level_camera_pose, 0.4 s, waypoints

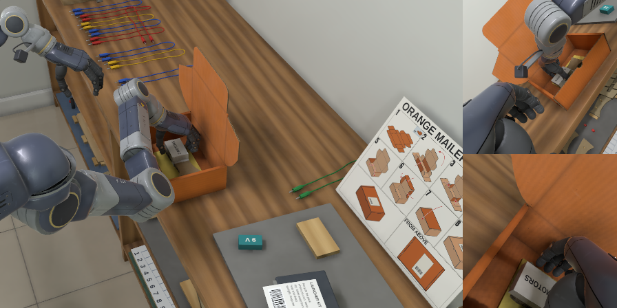R -105 1087 1281, 1 100 0, 91 0 41, 60, tips 15 9 124, 21 84 125, 4 84 125, -12 84 122, -27 87 110. L -349 944 1323, 14 99 0, -99 14 -1, 57, tips 15 -10 124, 21 -83 125, 4 -82 125, -12 -84 122, -27 -85 109. Base. Camera 1925, 3 65 76, 100 -4 0
R474772570501600500591500541060t500500500i500500500m500500500r500500500l500500500 L413736581514599500401514499057t500500500i500500500m500500500r500500500l500500500 B500500500

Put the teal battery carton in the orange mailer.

R476758563501600500591500541060m500501500
